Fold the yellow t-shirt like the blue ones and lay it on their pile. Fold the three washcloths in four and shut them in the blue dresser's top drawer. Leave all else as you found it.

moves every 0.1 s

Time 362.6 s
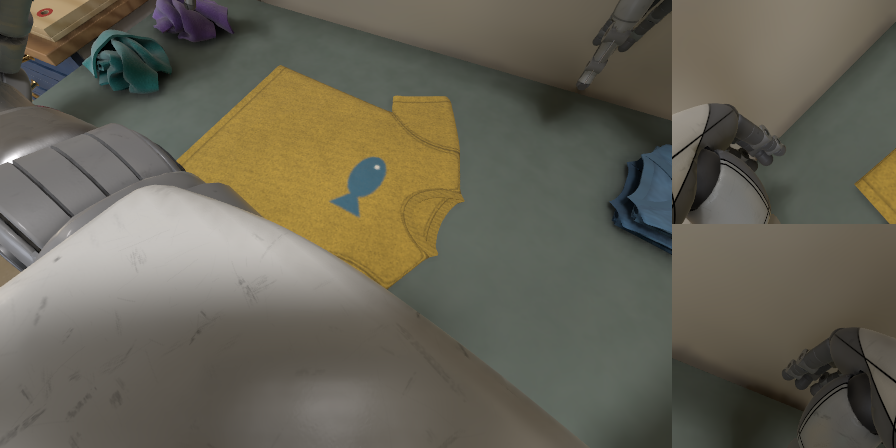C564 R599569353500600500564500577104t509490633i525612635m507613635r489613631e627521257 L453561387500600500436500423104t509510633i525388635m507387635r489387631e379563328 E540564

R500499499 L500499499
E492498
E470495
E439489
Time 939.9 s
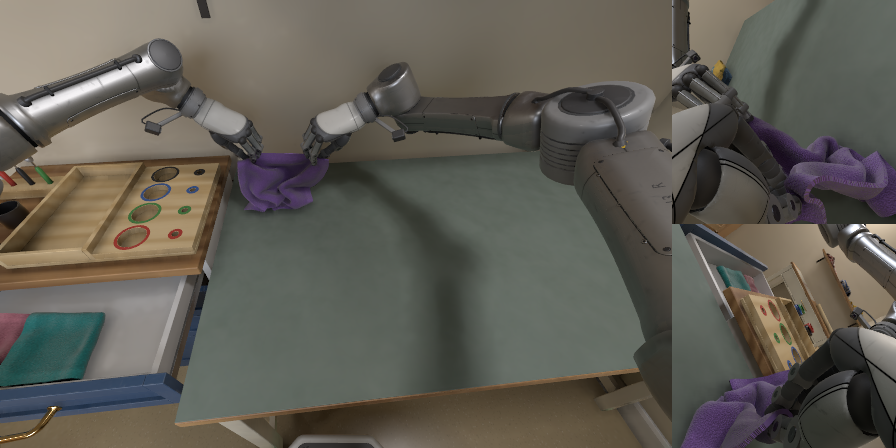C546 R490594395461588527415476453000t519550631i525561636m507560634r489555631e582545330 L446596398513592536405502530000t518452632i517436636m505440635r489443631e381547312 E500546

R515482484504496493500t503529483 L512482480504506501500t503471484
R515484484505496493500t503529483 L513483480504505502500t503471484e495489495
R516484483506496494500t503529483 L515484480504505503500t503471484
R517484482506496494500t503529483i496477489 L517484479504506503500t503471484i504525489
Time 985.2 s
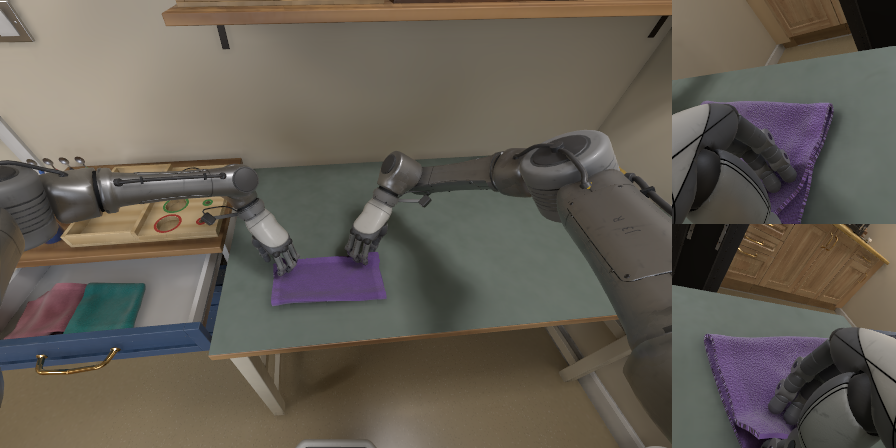C546 R521648363496600493433492426021t515532635i525569635m507569635r489570631e584560329 L460649356496600503419495559039t514477634i525421636m506421635r488421632e388563316 E500546

R502500501505500497500t500499500i500501500m500501500r500501500
R502499502505500497500t499496500i500504500m500504500r500505500
R503499502505500498500t499493500i500507500m500506500r500507500
R506499504503500499500m500506500
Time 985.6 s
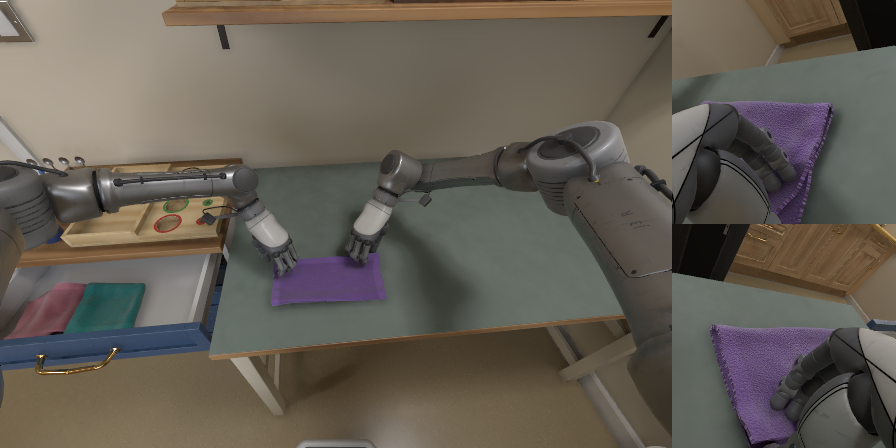C546 R522648364500600499433499426030t515528635i525573635m507574635r489574631e585557329 L460649356496600503419495559040t514477634i525421635m506421635r488421632e388563316 E500546

R508499506t500500499i500499500m500499500r500499500 Li501500500m501500500
R508500507t500499499i500501500m500501500r500501500
R508500507t500499500
R508500507t499497500i500504500m500504500r500504500 Lm500500501
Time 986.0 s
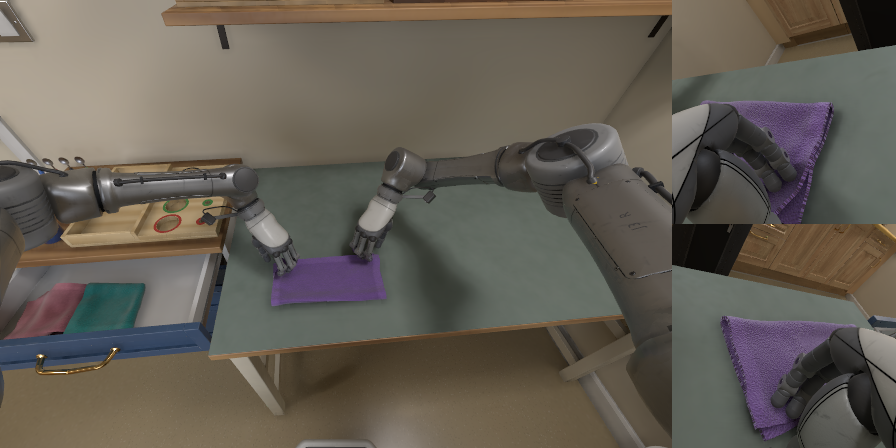C546 R525649367500600500433500426035t514525634i525576635m507576635r489577631e585558329 L460649356496600503419495559039t514477634i525421635m507421635r488421632e388563316 E500546

R508499508r500502500
R508499507 Li500500501
R508497507
R507491506
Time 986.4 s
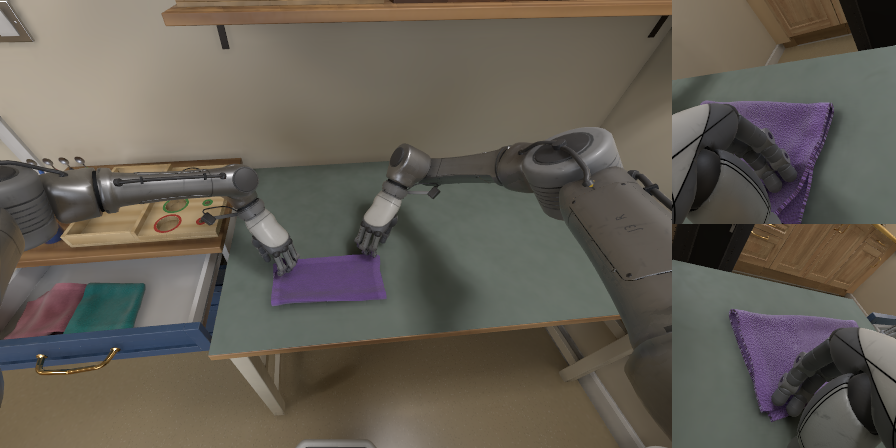C546 R529648371500600500433500426039t514523634i525579635m507579635r489579631e584559329 L460649356496600503419495559039t514477634i525422636m507422636r488421632e388563316 E500546

R505483505 Lm500499500
R505479505
R505481504 Li499500500
R503488502 Lm499499500
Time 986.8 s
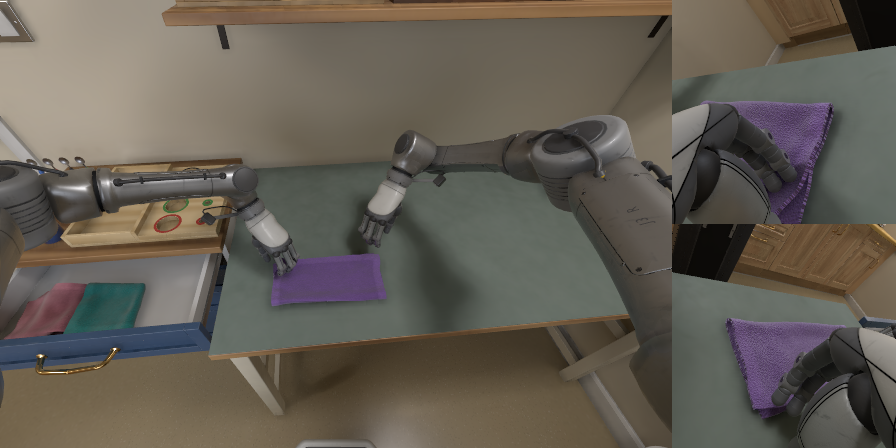C546 R531640374500600500433500426039t514523634i525579635m507579635r489579631e585555329 L460649356496600503419495559039t514477634i525421636m507421636r488421632e388563316 E500546

hold
L500500499500501500500i500500499m500499499
hold
hold
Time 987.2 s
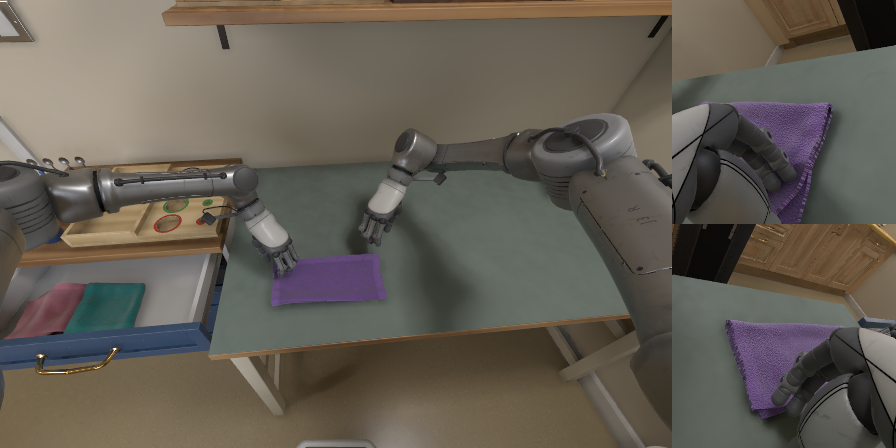C546 R531640374500600500433500426039t514523634i525579635m507579635r489579631e585555329 L460649356496600503420495559040t514477634i525421635m506421635r488421632e388563316 E500546

R511492496502505500500 L500491499t500502500i500498500m500497500r500498500
R522484493505510500500 L500483499t500503500i500497500
R528480490507513501500 L501481499m500498501
R528481489506513501500 L502484498500499500500t500502500r500498500
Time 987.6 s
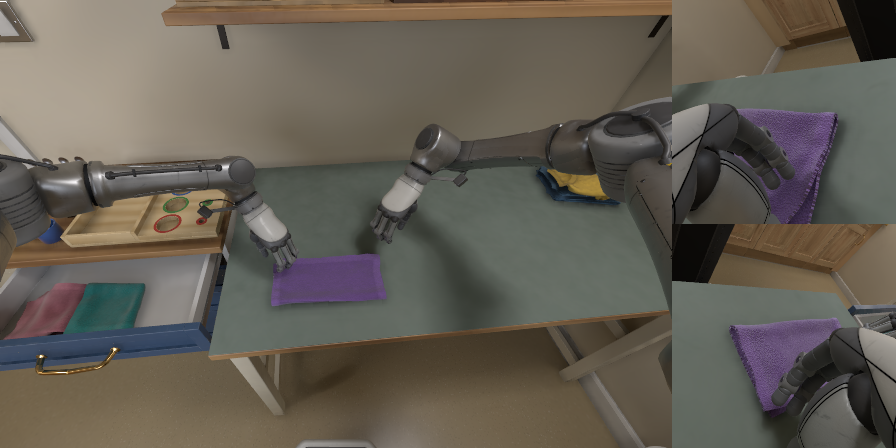C546 R540634371500600508423505437039t514523634i525579635m507579635r489579631e598547324 L460643356496600503420495559045t514480634i525418635m506418635r488419632e386561315 E500546

R527482490505513502500e537481480 L504488498500495499500m500499501
R527483490504512503500e534483479 L506492497500491499500t500502500i500499501m500499500r500498500
R527484489503512503500 L512495495500488498500t500502500i500498501m500498500r500498500e498496499
R527484488503512504500 L519496492501487498500i500499500m500499500
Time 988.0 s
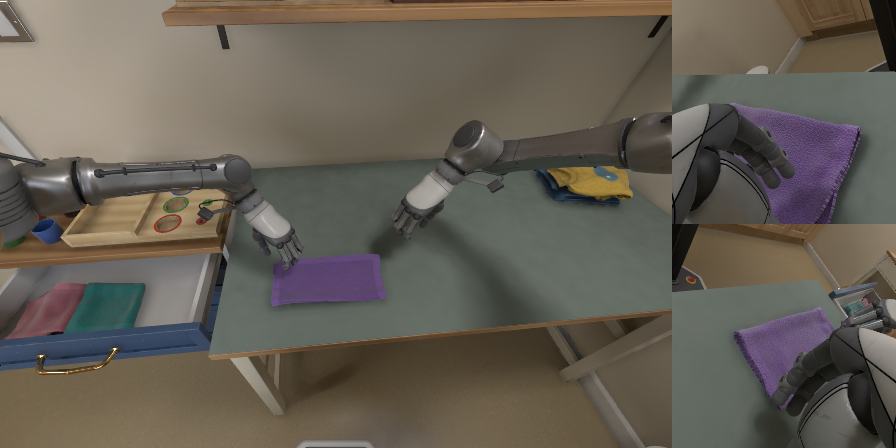C546 R551628367499599514412505453039t514523634i525579635m507579635r489579631e614539314 L464641355498600502412497547048t513481634i525417636m506417636r488416632e385558314 E500546

R527483487503512504500 L525495490501487498500t500503500i500498500m500497500r500497500
R527485485503511504500 L529496488501486498500t500501500i500499500m500499500r500499500
R527485485503512503500 L531497488501486497500t499503500i500497500m500497500r500497500
R526486485503512503500 L531498489501486497500t500501500i500499500m500499500r500499500e508498506
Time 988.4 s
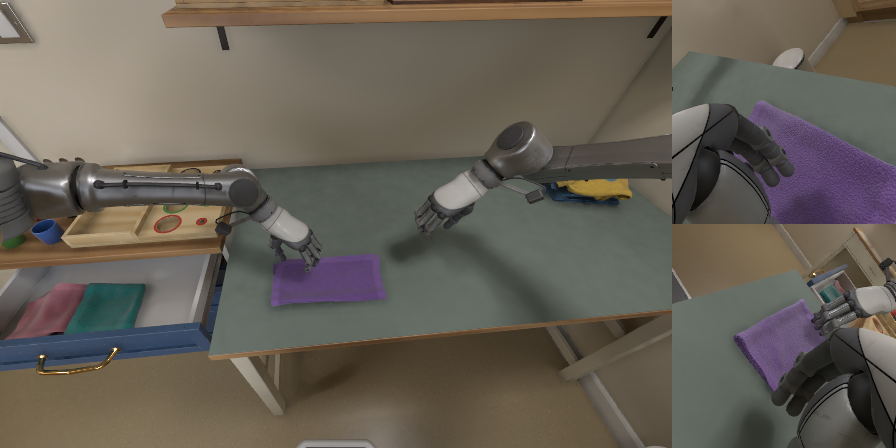C546 R563621362497598519405503469039t514523634i525579635m507579635r489579631e628534301 L476640351500600503404499528053t513484634i525415636m506414636r488414632e384557315 E500546

R525486486504512504500 L529499490501486497500t499504500i500496500m500497500r500496500
R525487485504512504500 L527499492501487497500
R525487484503512504500 L525500493501488498500
R525488484502512506500 L523503494501489499500
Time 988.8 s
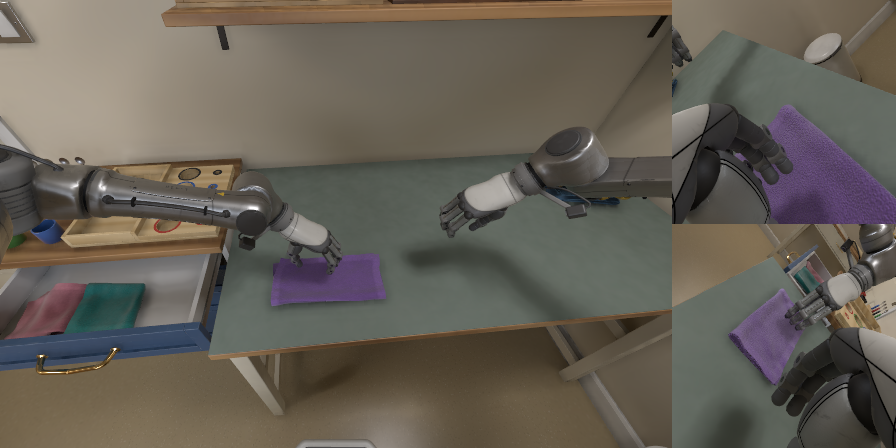C546 R573616356494597525401498487039t514523634i525579635m507579635r489579631e639531285 L488640348501600504400501510059t512487634i525412636m506412636r488411632e388556317 E500546

R525489484502512507500 L521507495501490499500
R524490484502512506500 L519511495501490499500
R522492485502510505500 L512516497501492499500e507522501
R520493487502507503500 L505520498501494500500
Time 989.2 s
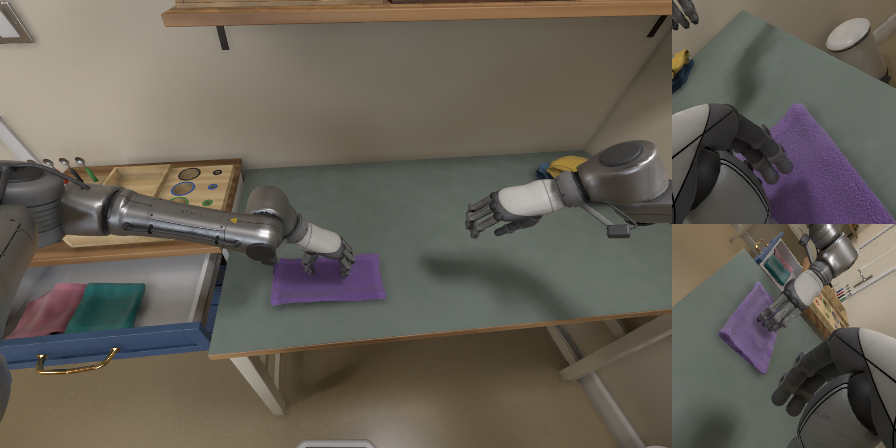C546 R584612350491595529401489503039t514523634i525579635m507579635r489579631e647531269 L495645347501600505400501497059t512487634i525411636m506412636r488411632e391564319 E500546

R512496492 L500514499
L499504499
hold
hold
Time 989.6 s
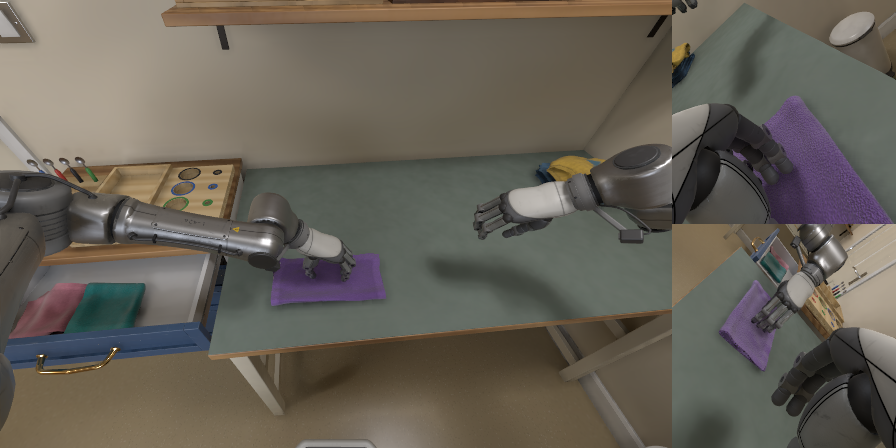C546 R586612349491595530401489504039t514523634i525579635m507579635r489579631e648530265 L495648347501600505400501495059t512487634i525411636m506412636r488411632e391567318 E500546

hold
hold
R498498498
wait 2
R499499499500500501500
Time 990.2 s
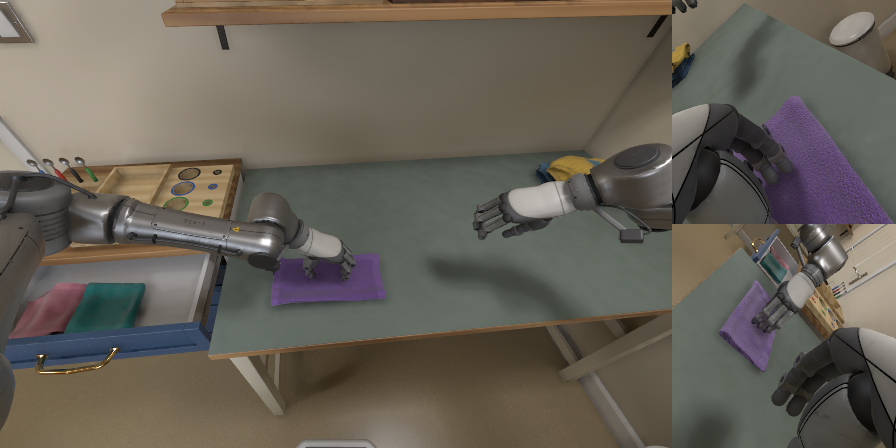C546 R586611349491595530401489504039t514523634i525579635m507579635r489579631e648530265 L495647347501600505400501495059t512487634i525411636m506412636r488411632e391567318 E500546

hold
R499499499500500500500
L500500499
L499502499
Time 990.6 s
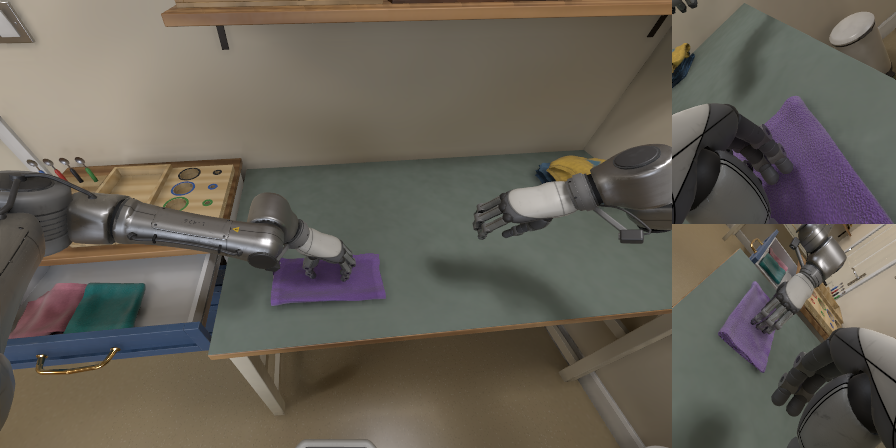C546 R585611349490595530401488504039t514523634i525579635m507579635r489579631e648530265 L495648347501600505400501495059t512487634i525411636m506412636r488411632e391567318 E500546

L499503499
L499502499
L500501499
L500501499
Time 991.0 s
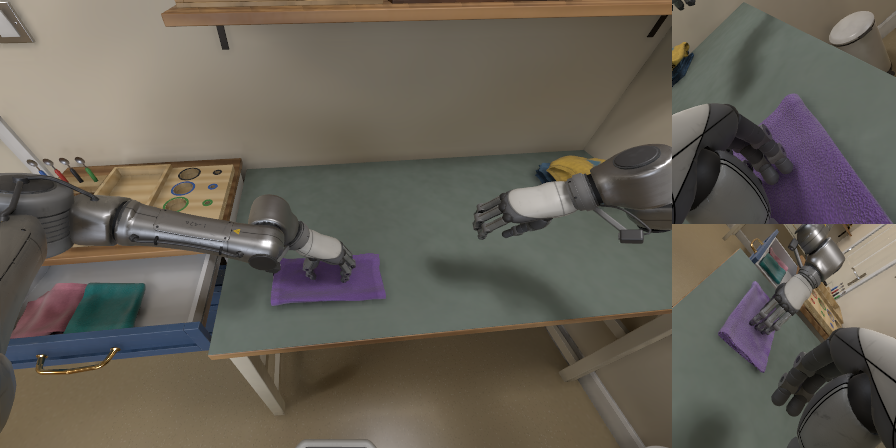C546 R585611349490595530401488504039t514523634i525579635m507579635r489579631e648530265 L495649347501600505400501495059t512487634i525411636m506412636r488411632e391568318 E500546

L499501499t500498500m500501500r500503500
Lt501491499i500504499m500503499r500506500
L499501499t501485498i500508499m500504499
Lt501482497i500510499m500506499r500505500
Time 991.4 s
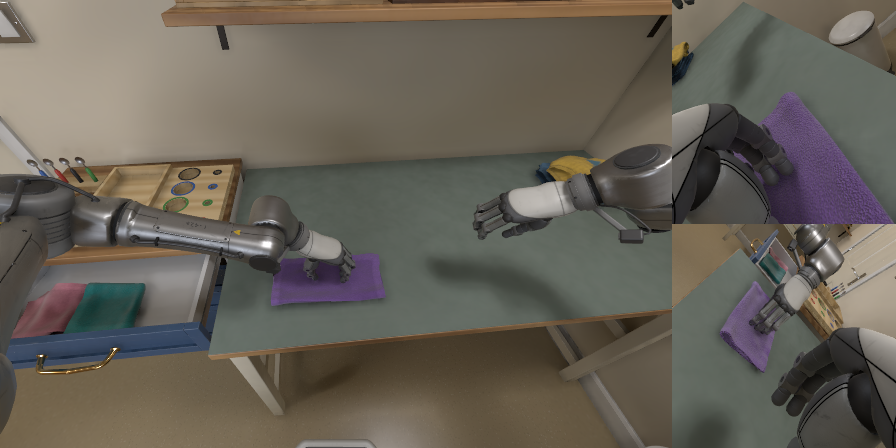C546 R585611349490595530401488504039t514523634i525579635m507579635r489579631e648530265 L495649347501600505400501495049t514479633i525415635m506414635r488416632e391569318 E500546

L499501499t500490499i500507500m500505500r500505500
L499501499t499497500m500504500r500506500
L499501499t499502501m500504500r500506500
L499502499t499502501r500505500
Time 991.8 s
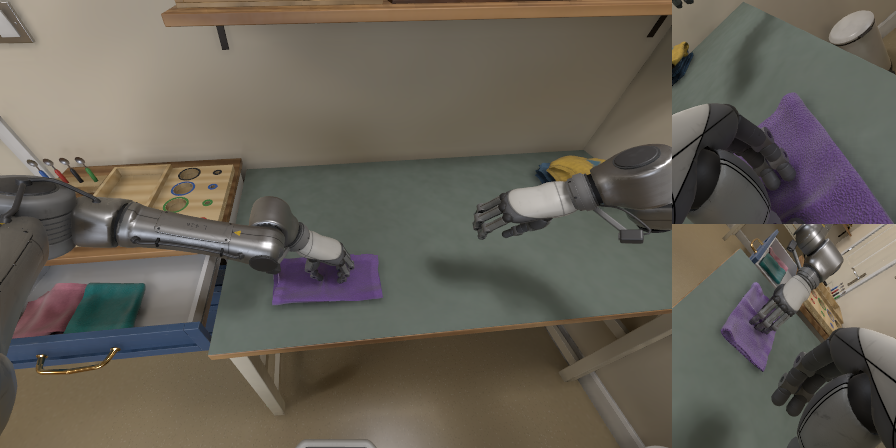C546 R585611349490595530401488504039t514523634i525579635m507579635r489579631e648530265 L495650347501600505400501495035t515471633i525421635m506419635r488422632e391569318 E500546

Lt499503501
Lr500502500
Lm500502500
Lr500501500
Lt499503500i500500501m500501500r501500500
Lt499506500i500498500m500498500r500495500
Lt498510500i500495500m500495500r500491500
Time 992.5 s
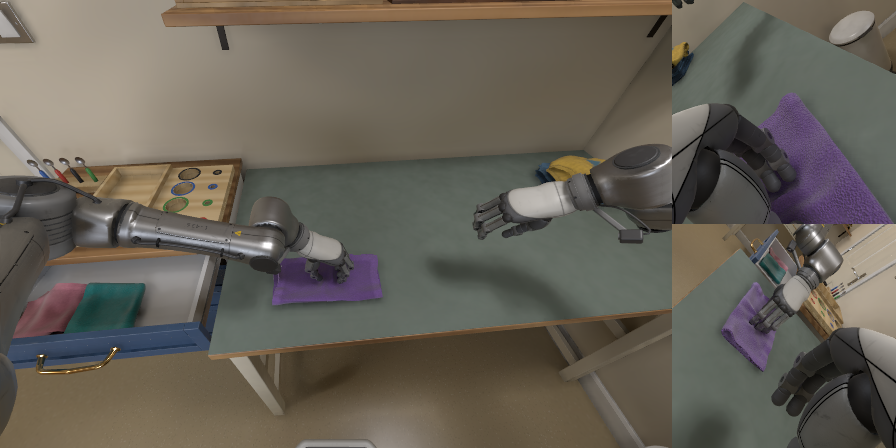C546 R585611349490595530401488504039t514523634i525579635m507579635r489579631e648530265 L495650347501600505400502495036t515474633i525421635m506421635r489425632e391569318 E500546

Lt498510501i500494500m500495501r500490500
Lt499508501m500495501
Lt499507501i500495501m500495501
L500502499i500495500
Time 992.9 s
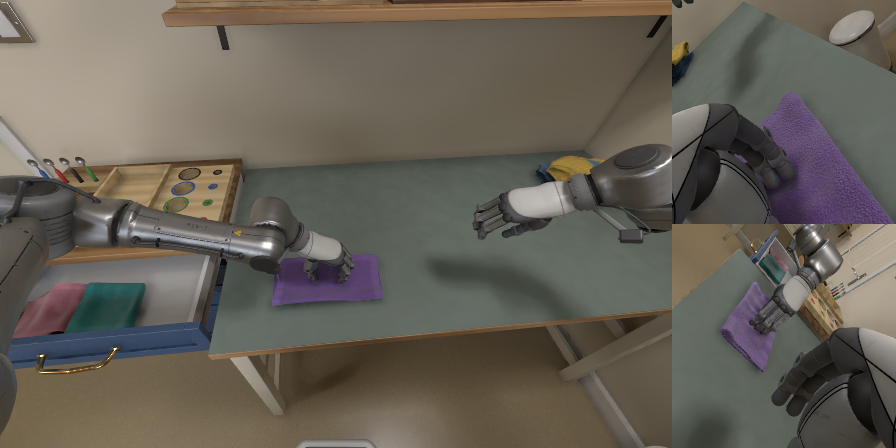C546 R585611349490595530401488504039t514523634i525579635m507579635r489579631e648530265 L495650347501600505400501495048t513481634i524418635m506417635r489415632e392569318 E500546

Lt499505500i501495500
L499501499t500502500i501497500m500499500r500502500
Lt500499500i500499500
Lt501491499i500504500m500502500r500505500
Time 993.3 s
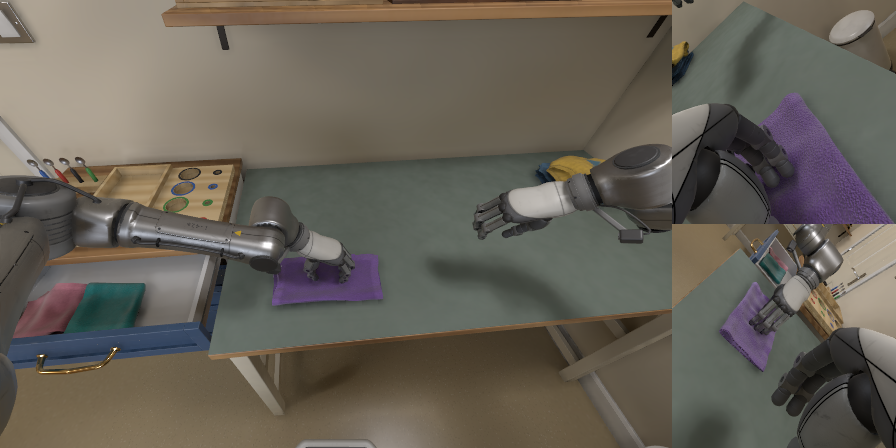C546 R585611349490595530401488504039t514523634i525579635m507579635r489579631e648530265 L495650347501600505400501495050t513482634i525416635m506416635r489417632e392569318 E500546

L499502499t501483497i499509499m500505499r500505500
Lt502478496i499512499m500506499
Lt501486497i499509499m500506499r500504500
Lt499495500r500504500
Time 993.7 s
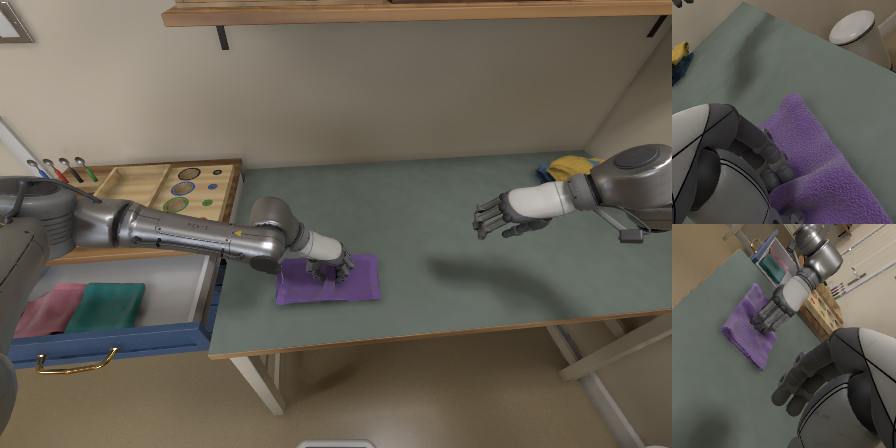C546 R585611349490595530401488504039t514523634i525579635m507579635r489579631e648530265 L495650347501600505400502495024t517463631i524424634m506421634r489422632e392569318 E500546

Lt498502501i500503500m500503500r500505500
Lt498503501
Lt498507502i501500501m500501501r500499500
Lt498509502
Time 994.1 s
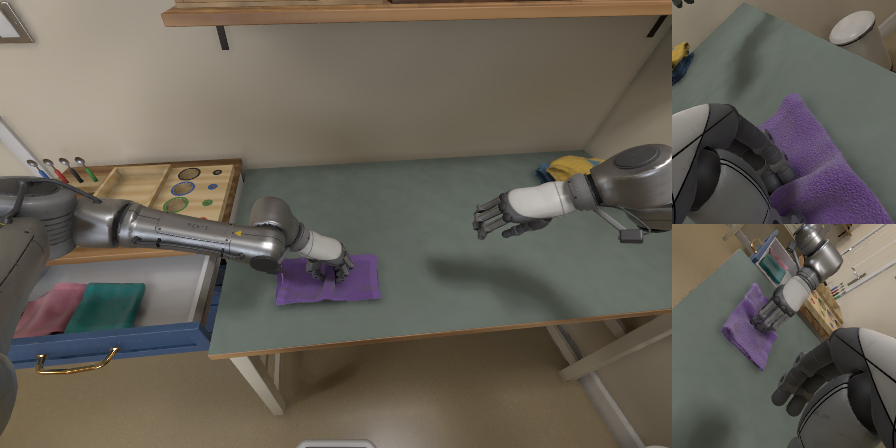C546 R585611349490595530401488504039t514523634i525579635m507579635r489579631e648530265 L495650347501600506400502495027t516467633i524425635m506423635r489425632e392569318 E500546

Lt498509502i501499501r500497500
Lt499505501i500501500m500502500r500501500
Lt500498500i500502500m500501500r500504500
Lt501491499i500505499m500502500r500505500
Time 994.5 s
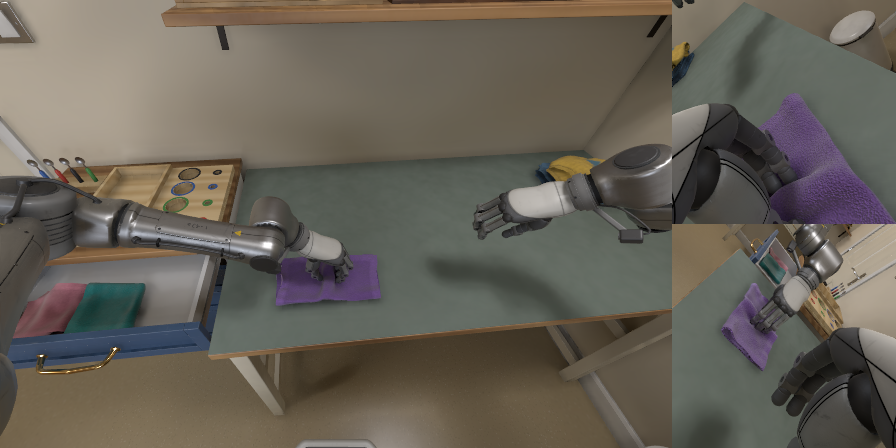C546 R585611349490595530401488504039t514523634i525579635m507579635r489579631e648530265 L495650347501600506400502495031t515471634i524425635m507423635r489426632e392569318 E500546

Lt501487497i500508498m500504499
Lt502479493i499513496m500507498r500502500
Lt501480493i499514497m500507498r500502500
Lt502478491i499515496m500508498r500502500
